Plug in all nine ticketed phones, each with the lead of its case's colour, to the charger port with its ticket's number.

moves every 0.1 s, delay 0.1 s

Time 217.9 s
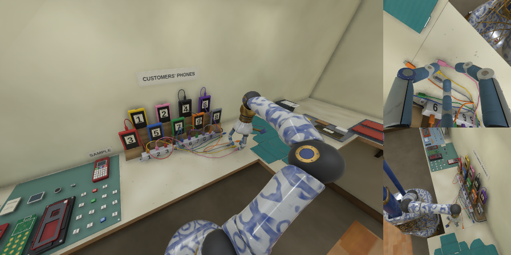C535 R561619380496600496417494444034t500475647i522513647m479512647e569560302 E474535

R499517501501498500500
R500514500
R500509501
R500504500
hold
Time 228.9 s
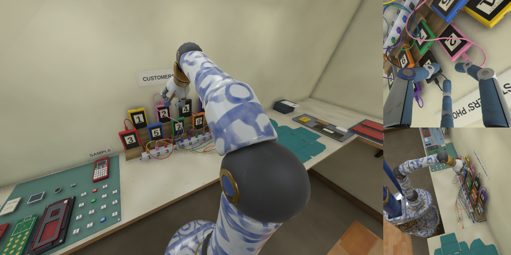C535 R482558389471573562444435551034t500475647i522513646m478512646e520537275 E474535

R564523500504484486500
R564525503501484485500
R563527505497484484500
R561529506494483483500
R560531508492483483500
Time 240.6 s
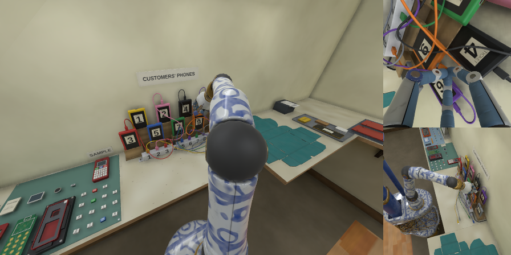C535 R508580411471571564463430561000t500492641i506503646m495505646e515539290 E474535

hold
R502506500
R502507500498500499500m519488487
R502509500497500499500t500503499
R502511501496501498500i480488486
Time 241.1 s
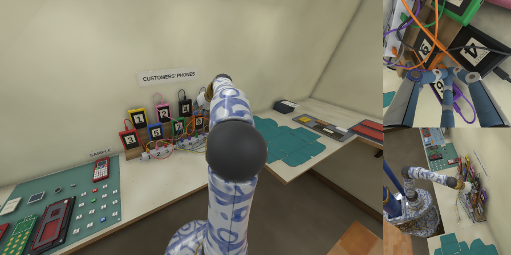C535 R508580411471571564463430561000t500493641i506504647m495506646e515539291 E474535

R503512501496501498500m519486486
R503513500496500498500i479486485
R503515500495500498500m520484485
R503516501495501498500t500501500
R503517501495501498500t500501500i478483484
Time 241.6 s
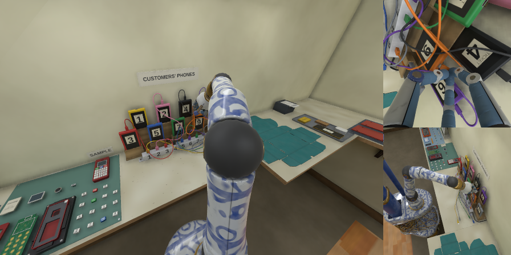C535 R509581411473574562462433564002t500495640i506508648m495510648e515539292 E474535

R503517501t500501500m520481484
Ri478481483m520480484
Rt500501500i477480483
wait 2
R502517502t500501500m521478484
R502518501m521478483
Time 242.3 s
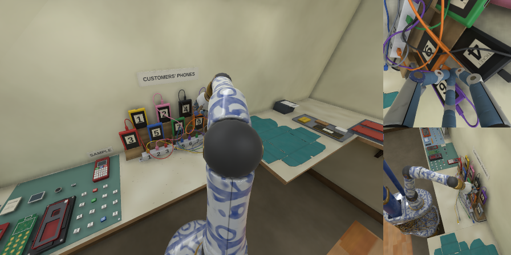C535 R509581411473574562462433564003t500497640i506511649m495512648e515539293 E474535

R503519501i477479482
Ri476478482m521477483
R502519501
hold
Rm522476482
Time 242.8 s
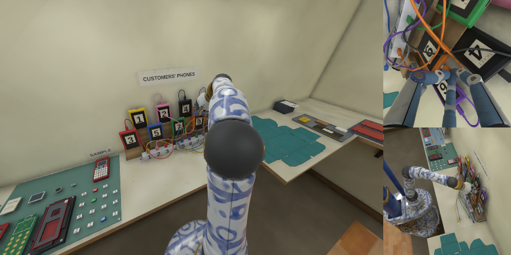C535 R509582411473574562463433564005t500498640i506513649m495514649e515539292 E474535

Rt500501499
hold
hold
R502516502
R502514503
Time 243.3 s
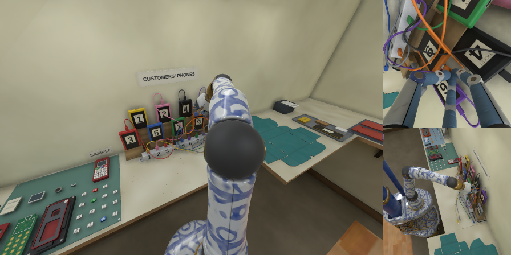C535 R509582411473574562463433564005t500498639i506514650m495515649e515539292 E474535

R502512502
R503510502
hold
R503511501
Rt500500501
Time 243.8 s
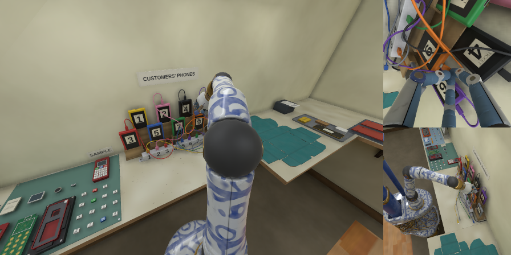C535 R509581411473574561462433564002t500498639i506511649m495512649e515539292 E474535

hold
hold
R503511500
R504509499t500501499m522478482
R505509498i475479481
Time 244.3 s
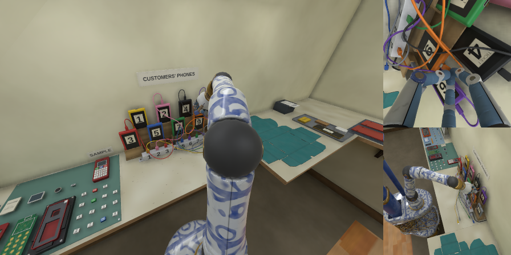C535 R509581411473574561462434565001t500498640i506510649m495511649e515539292 E474535

R505509498
hold
R503511501
Ri476482482
Rt500499501i479485486m520487487
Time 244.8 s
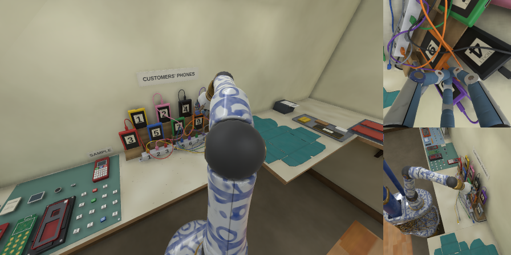C535 R510580410473575561462434565000t500497640i506506649m494505648e515539292 E474535

Rt500495503i485488490m514490491
Rt500493504i488490493m511492494
Rm511492493
Rt500497502
Rm511491493
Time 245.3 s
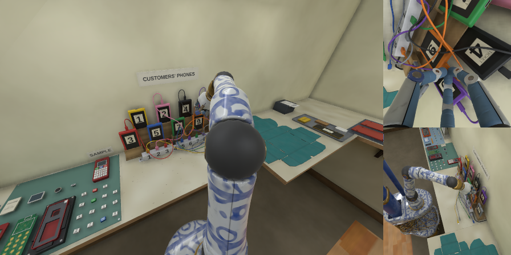C535 R511581409473575561462434565001t500491644i506507649m495506649e515539292 E474535

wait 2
R501506503t500497500i492492494m506494495
R501502503t500491502i504499497m495500498
Rt500486502i514505497m486506498
R501502501t500487502i516507498m484509499
R501499499i515508499
R501496498i507504500m493504500
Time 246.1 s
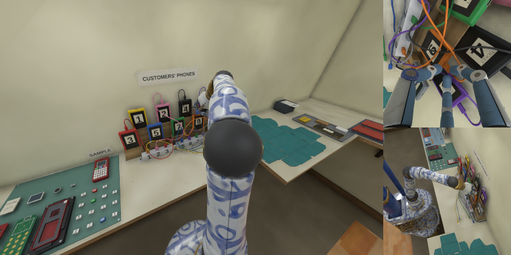C535 R511581409474576559462436566022t500478646i515509646m485508646e515539292 E474535

R502494496
R504491493
R509489485499496496500
R514489478497491491500i499500500
R521492474496485487500
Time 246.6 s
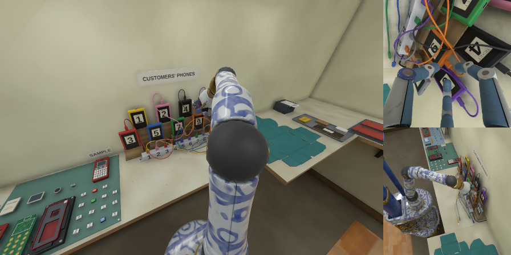C535 R513577406475577558459437566035t500475647i522513646m479512646e516538289 E474535

R526497474495480484500
R529502477494477483500
R529507481493477483500
R528512485493476484500
R528515488493476485500
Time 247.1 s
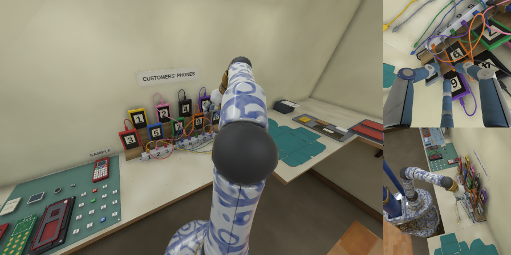C535 R526577393479588543425458550034t500475647i522513646m478512646e518538289 E474535

R527518491493476487500
R527521493492475488500
R525525495492474489500
R524528497492474489500
R522533499491474490500
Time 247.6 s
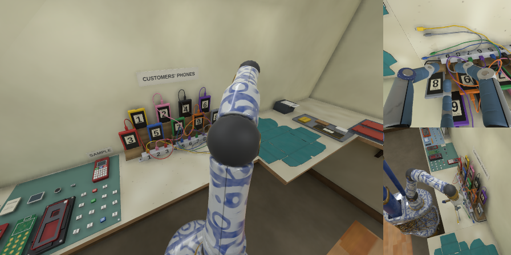C535 R540587388486596523403482514034t500475647i522513646m478512646e517541300 E474535

R520537500491474492500
R517543503491474493500
R513548504491474494500e497514528
R508546505492479495500
R503535504495486497500
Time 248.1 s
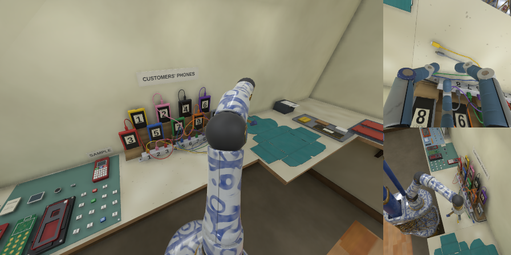C535 R550608387493600502405494469034t500475647i522513646m478512646e518547314 E474535

R500520503498492498500
R500508501
hold
R500499500500500500500
hold
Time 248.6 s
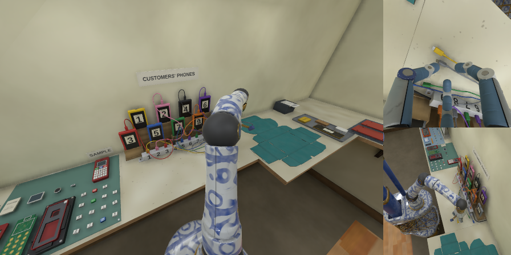C535 R551618388496600496410495456034t500475647i522513646m478512646e517550318 E474535

hold
R497508493500503502500
R494515487500505504500
R495515489500504503500
R498510497
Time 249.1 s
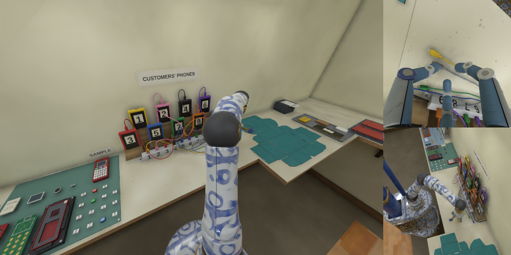C535 R550621386493600496409492459034t500475647i522513646m478512646e517549317 E474535

R498504503
R498501505
R497500506
R498500506
R498500506
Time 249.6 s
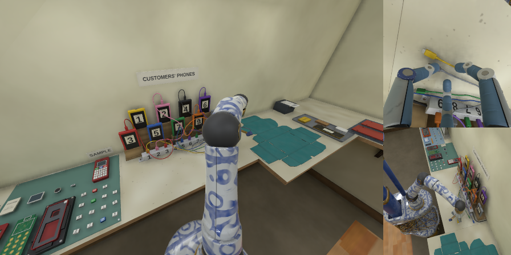C535 R548623387492600496408491461034t500475647i522513646m478512646e517549317 E474535

R498500505
R498502505
R498503504
R499502503
hold
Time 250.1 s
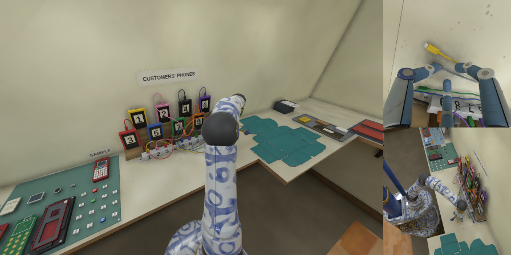C535 R547624389493600496408491461034t500475647i522513646m478512646e517550319 E474535

hold
hold
R503501501501500499500
R506501502
R507501503501500498500
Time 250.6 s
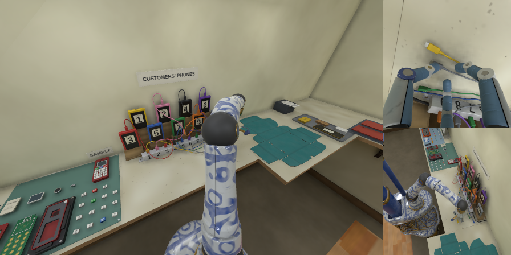C535 R548624390493600496408492461034t500475647i522513646m478512646e517551320 E474535

R506502503
R503504501
R502506500
hold
R500503500
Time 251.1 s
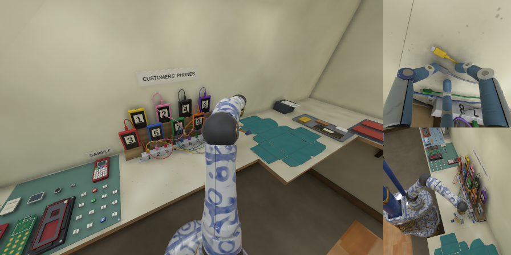C535 R550626391495600497408494460034t500475647i522513646m478512646e517551321 E474535

R499502500
R499502500500500500500
hold
hold
Ri499499500m502499500
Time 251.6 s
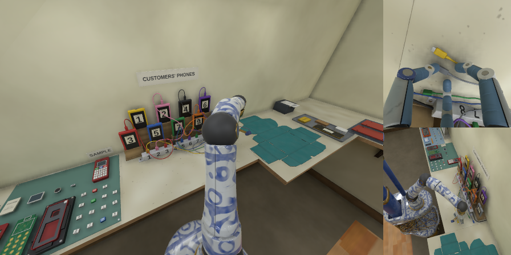C535 R550626391495600498408495460034t500475646i522513646m478512646e517551321 E474535

Ri497498500m504498500
hold
Ri497498500m504498500
Ri497498500m504497500
Ri497498500m504497500
Ri497498500m504497500
